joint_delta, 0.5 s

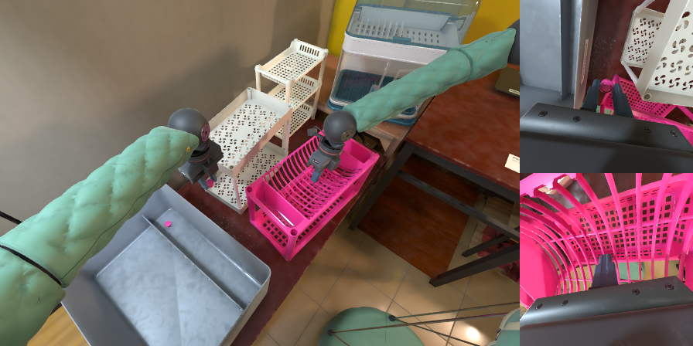R joints 81 33 -106 109 81 -59 65, 656 7 230, -5 25 -97, 20 -94 -26, 0. L joints 91 55 -106 104 -93 75 -109, 759 327 332, 0 0 -100, 37 -93 0, 24. Torso joints 827. Base. Camera 350 377 904, 51 -27 -82, -51 -86 -3

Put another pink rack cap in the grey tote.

R491495493492494502500500 L477519513378517490359477 T503 B500500500
